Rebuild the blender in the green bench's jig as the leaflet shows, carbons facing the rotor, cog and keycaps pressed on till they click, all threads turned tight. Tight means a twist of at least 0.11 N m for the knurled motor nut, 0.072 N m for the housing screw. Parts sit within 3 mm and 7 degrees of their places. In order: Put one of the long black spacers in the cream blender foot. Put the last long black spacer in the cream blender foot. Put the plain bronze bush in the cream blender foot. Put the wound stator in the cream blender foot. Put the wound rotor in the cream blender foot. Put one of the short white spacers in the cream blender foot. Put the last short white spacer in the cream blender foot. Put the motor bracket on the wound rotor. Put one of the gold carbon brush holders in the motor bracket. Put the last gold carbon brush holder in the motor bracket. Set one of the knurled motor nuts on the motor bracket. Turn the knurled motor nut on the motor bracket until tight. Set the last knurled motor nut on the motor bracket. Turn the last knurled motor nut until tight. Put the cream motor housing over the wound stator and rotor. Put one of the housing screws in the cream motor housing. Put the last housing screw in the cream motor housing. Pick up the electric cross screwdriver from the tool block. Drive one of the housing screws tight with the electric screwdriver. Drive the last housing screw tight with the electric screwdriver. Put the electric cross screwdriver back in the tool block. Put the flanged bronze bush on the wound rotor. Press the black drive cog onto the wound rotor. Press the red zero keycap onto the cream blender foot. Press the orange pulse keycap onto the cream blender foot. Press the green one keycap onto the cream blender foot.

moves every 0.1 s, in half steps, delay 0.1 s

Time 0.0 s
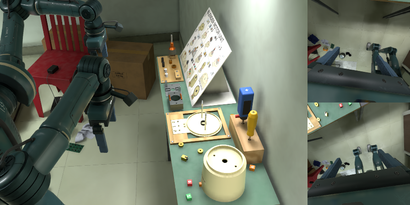C539 R454659417499600500491500400110e427616347 L437664518500600499491499400110e365611540

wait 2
Le503520511
Le508544523
Le515560528
Le516558525
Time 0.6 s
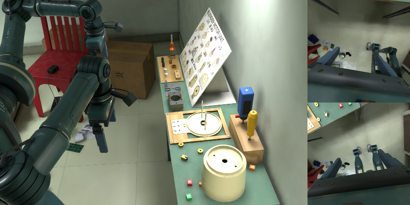C539 R454659417499600500491500400110e427616347 L436664518500600499491499400110e365615542

Le514544516
hold
hold
hold
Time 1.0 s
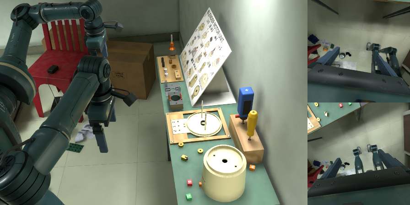C539 R454659417499600500491500400110e427616347 L436664518500600499490499400110e368624545

R500496500 L500496500
R500482500e500482500 L500482500e500482500
R500464500e500464500 L500464500e500464500
R500452500e500454500 L500452500e500454500
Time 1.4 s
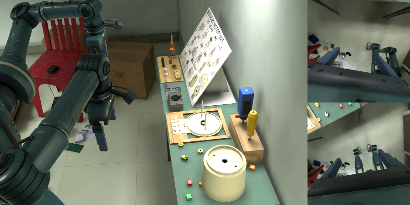C539 R454656417499600500491500400110e427615348 L437662518500600499490499400110e368623545

R500450500e499454502 L500450500e500454500
R500456500e500456500 L500456500e500458500
R500470500e501464498 L500470500e499464502
R500486500 L501486498
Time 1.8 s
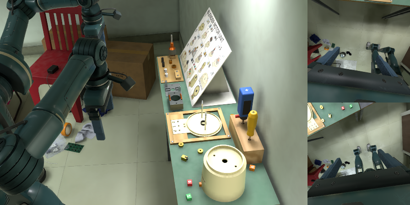C539 R454646417499600500491500400110e427604348 L436651518500600499490500400110e368612545

R500498500
hold
hold
hold
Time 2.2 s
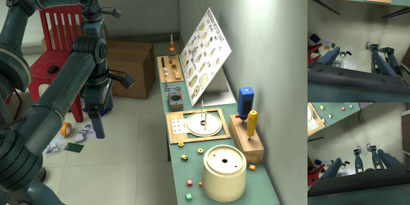C539 R454646417499600500491500400110e427603348 L437651518500600499490499400110e368611545

hold
B502502501
B504505501
B507509502
L501502503 B510513503
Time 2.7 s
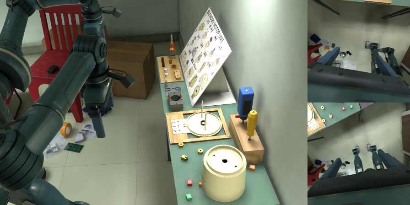C539 R454646418499600500491500400110e428603348 L437651518500600500491500400110e369611546

B513517505
B515520506
B517523506
B520526507
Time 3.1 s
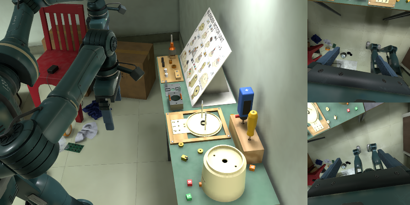C539 R460646425499600500492500400110e435603356 L441651526500600500492500400110e373611552

B522529507
B524531508
B525533509
B527536510
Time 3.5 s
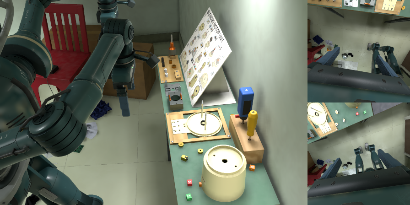C539 R470646439499600500494500400110e446603368 L449651539500600499494500400110e380611564

B528537510
B529539510
B530540511
B530540511
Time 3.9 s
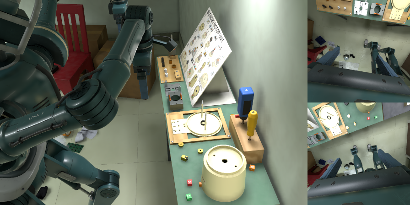C539 R482646456499600500497500400110e460603385 L458651556500600500497500400110e388611579

B531540511
B531541510
B530540510
B530540510
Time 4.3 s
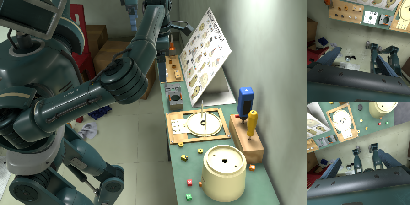C539 R495646476499600500500500400110e475603405 L468651575500600500500500400110e398611596

B529538511
B528538510
B526535510
B525534509
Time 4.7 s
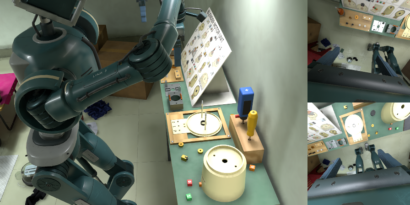C539 R507646496499600500503500400110e489603424 L477651594500600499503499400110e406611612

B524531508
B522529507
B520525507
B518523507
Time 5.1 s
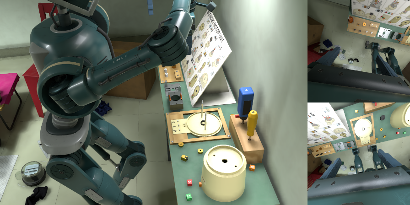C539 R516646512499600500506500400110e500603439 L484651609500600499505499400110e412611626

B515520505
B512517504
B509512503
B507509503
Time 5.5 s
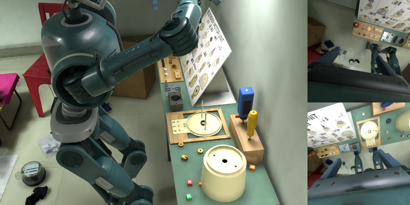C539 R522646523499600500507500400110e507603450 L488651620500600499507499400110e416611635

B505505502
hold
hold
hold
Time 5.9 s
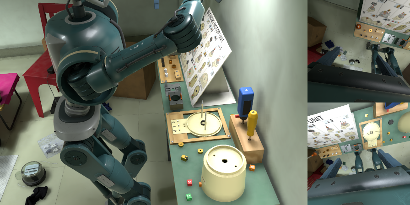C539 R523646526499600500508500400110e509603453 L489651623500600499508499400110e417611638

hold
hold
R498494490500502500500 L503494490
R494488477500506500460 L505490478500500500460
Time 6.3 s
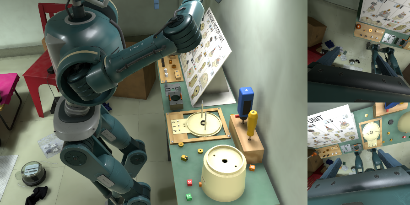C539 R523646526499600500508500400110e509603453 L489651622500600499508499400110e417611638

R490488459500510500460 L509492462500502500460
R489500449500514500460 L515500451500502500460
R488528442500516500460 L516524449500502500460
R487556439500516500460 L512552456500502500460
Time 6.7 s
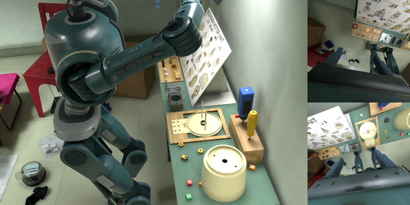C539 R522644518500600500501500400089e509602445 L491650615500600500507500400088e421608637

R486576436500516500460 L508578472500500500460
R486584433499518502460 L503594486500500500460
R485588431499518502467e491536427 L501602494498500499468
R486588429500518500500 L499606497
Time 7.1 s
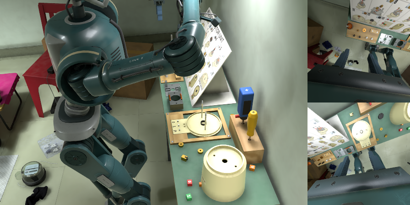C539 R519658505500600500489500401053e509609430 L493665609500600500506500400052e424612639

R485588431500518500500 L498606499
R485588431500518500500 L500606500
R485588431500518500500 L500606500
R486588429500518500500 L499606497
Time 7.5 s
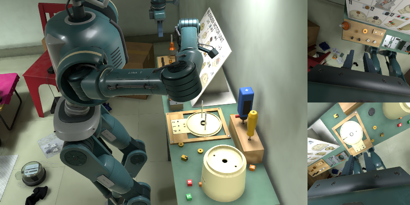C539 R516677490500600500476500403029e506618416 L493687609500600499507499400029e426621641

R484588428499518502500e467538442 L499602497
R483588430499518502500 L498594499
R485588431498518499500 L499578502
R485588431498518499500 L500558500
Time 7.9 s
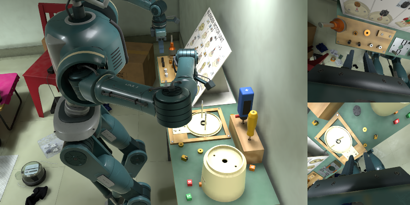C539 R512695476499600500463500407029e499627403 L493708609500600499507499400029e428635643

R485586431500518500500 L501540498
R486584433500518500500 L500528500
R487568443498514499500 L500516500
R489554456498512499500 L500510500
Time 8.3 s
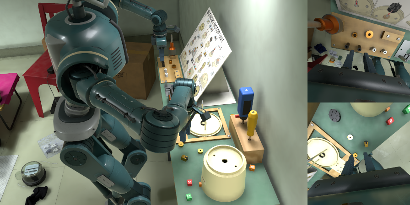C539 R509715460500600500450500413029e488637391 L493718609500600500507500400029e428644642

R494538469500508500500
R495526479500504500500 L500502500
R498514487500502500500
R499508493500502500500
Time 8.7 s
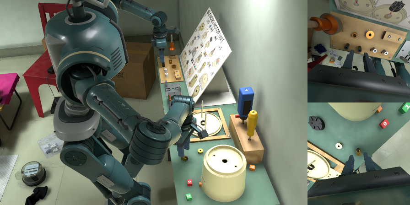C539 R508722455500600500446500416029e485639388 L493719608500600500507500400029e428645642

hold
hold
R500500500
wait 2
L504512500502502501500
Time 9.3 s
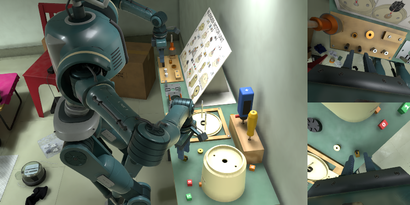C539 R508723454500600500445500416029e484640388 L493719609500600500507500400029e428645642

L510522498
L510528498
L505524498
L502518501e497524494
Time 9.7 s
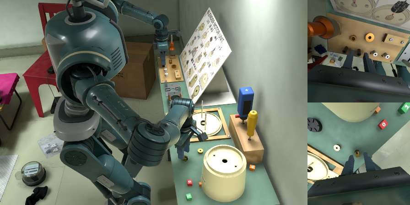C539 R508723454500600500445500416029e484640388 L495724608500600500506500400029e429652641

L500512500e497514496
L500506500e498504499
hold
hold
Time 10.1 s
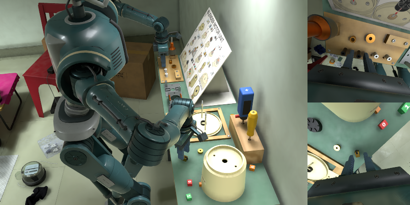C539 R508723454500600500445500416029e484640388 L495726608500600500506500400029e429655640

L500500500500500500471
hold
hold
hold
hold
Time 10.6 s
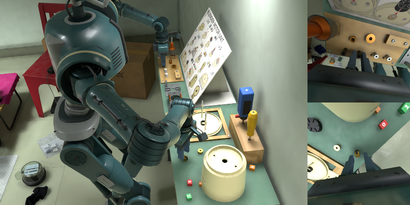C539 R508723454500600500445500416029e484640388 L495726608500600500506500400013e429655640

hold
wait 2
L500492500
L502480496
L503464490
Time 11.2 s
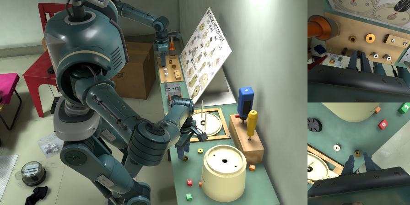C539 R508723454500600500445500416029e484640388 L495725608500600500506500400012e429654640

L508456477
L514460456
L521468430
L528474409
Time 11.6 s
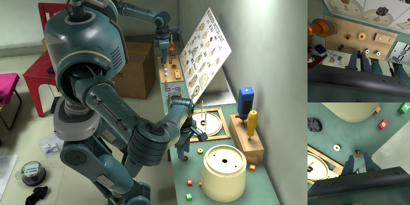C539 R508723454500600500445500416029e484640388 L497717602500600500506500400012e431656640

L532478397
L535480392e592564449
L533480391e600528456
L532480393498498499500e604506458
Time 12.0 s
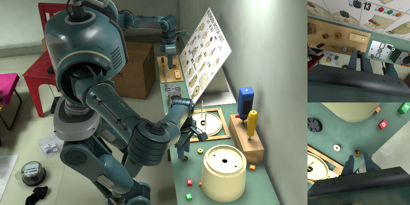C539 R508723454500600500445500416029e484639388 L504711578500600501505501400012e452674628

L532480393e604496453
R500500500 L532480393498500499500e602484448
L532478393e601474442
L532478393e598464439
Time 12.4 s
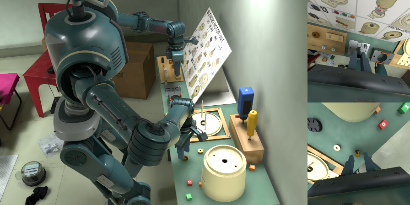C539 R508723454500600500445500416029e484640388 L510708558500600501506501400012e469673620

L532480393e594456434
L532480393e588446429
L532480393e580442422
L532478393e567456413
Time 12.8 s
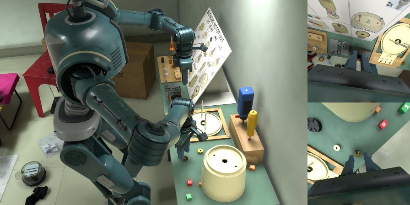C539 R508723454500600500445500416029e484640388 L518703533500600501506501400012e493661602

L531478394
L532480393
L532480393
L530482396
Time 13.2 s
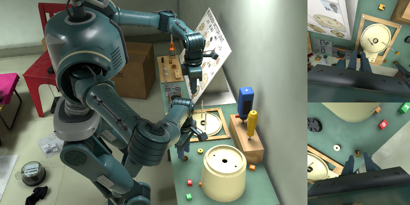C539 R508723454500600500445500416029e484640388 L524699514499600501506501400012e501658586

L528486400
L524496416
L520506433
L514510456
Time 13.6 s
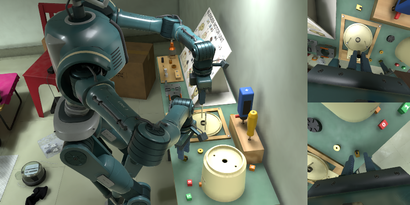C539 R508723454500600500445500416029e484640388 L529697494499600501506501400012e505655565

L511510472
L506508485
L503506490
hold
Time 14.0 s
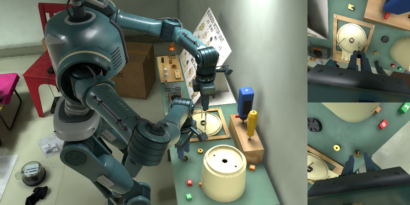C539 R508723454500600500445500416029e484640388 L531699489500600500506500400012e505654558

hold
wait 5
L502502501
L504506502
L503510504
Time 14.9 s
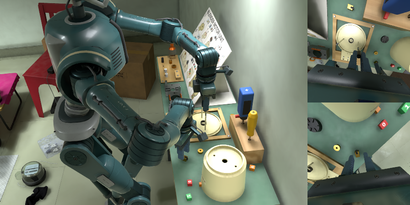C539 R508723454500600500445500416029e484640388 L532699488500600500506500400012e505655557

L503510504502500501500
L501510503
L502508501
L500506500
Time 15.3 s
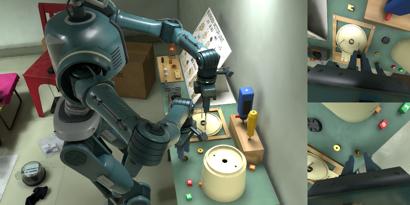C539 R508723454500600500445500416029e484640388 L532701489499600501506501400012e504655557

L500504500
L500504500
L500504500
L500506500
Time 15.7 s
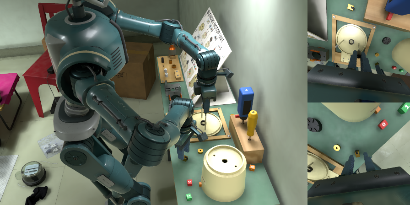C539 R508723454500600500445500416029e484640388 L532702489500600501506501400012e504656557

L500508500
L500510500
L500510500
L500510500
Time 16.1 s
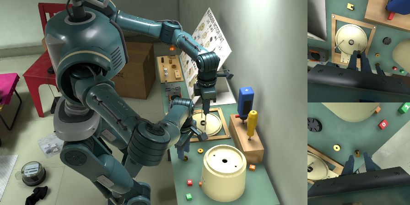C539 R508723454500600500445500416029e484640388 L532704489499600501506501400012e504657557

L499508502
L499506502
L498504499
L498504499
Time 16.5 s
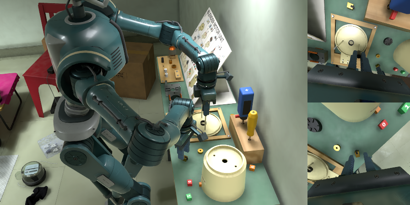C539 R508723454500600500445500416029e484640388 L532706489500600501506501400012e504658558

L499504497
hold
L501504498
L503506499
L502506501
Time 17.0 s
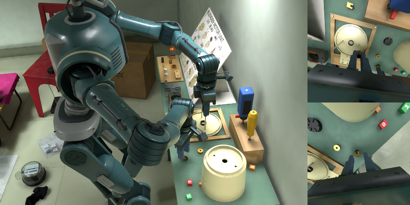C539 R508723454500600500445500416029e484640388 L532706489500600501506501400012e504658557

L501506503
L499502502
hold
hold
L498512499
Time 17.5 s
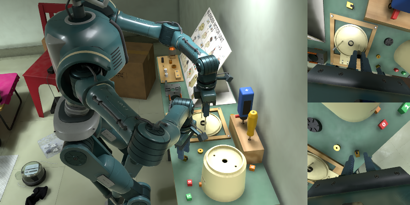C539 R508723454500600500445500416029e484640388 L532707489500600501506501400012e504658557

L498524499e499502502
L500542500e496512500
L500554500
L498558499
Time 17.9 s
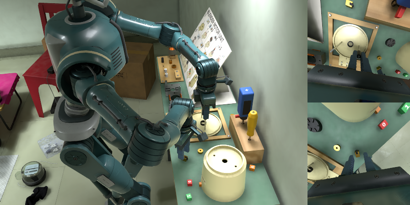C539 R508723454500600500445500416029e484640388 L532713489499600501507501400012e503661557

L498552499500502500500
L498538499
L498526499
L498516499
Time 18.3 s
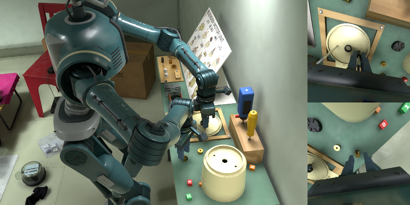C539 R508723454500600500445500416029e484640388 L532722489499600501506501400012e501664556

L498510499
L498504499
hold
hold
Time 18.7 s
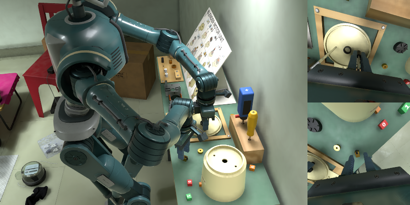C539 R508723454500600500445500416029e484640388 L532725489499600501506501400012e501666556

L498500499499500502510
L498500499499500502508
hold
hold
L502492501
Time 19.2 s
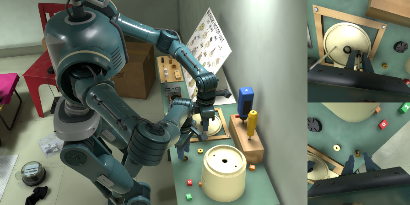C539 R508723454500600500445500416029e484640388 L532725489499600501506501400020e501666556

L502480501
L501458503
L499434502
L500418504e517458511
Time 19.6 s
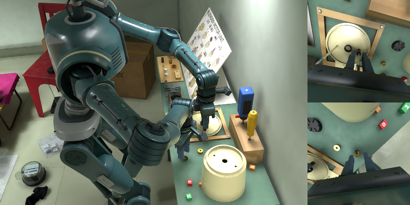C539 R508723454500600500445500416029e484640388 L532721489499600501506501400020e501664557

L499412506
L495424518500500500509
L489446533
L485472558
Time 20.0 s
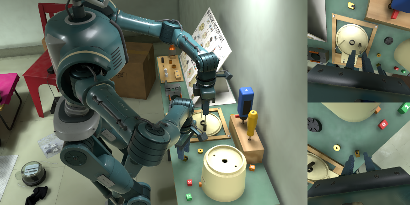C539 R508723454500600500445500416029e484640388 L531704491499600500506500400021e504656560

L477494581
L471508598500498500500
L468512607
L466512611
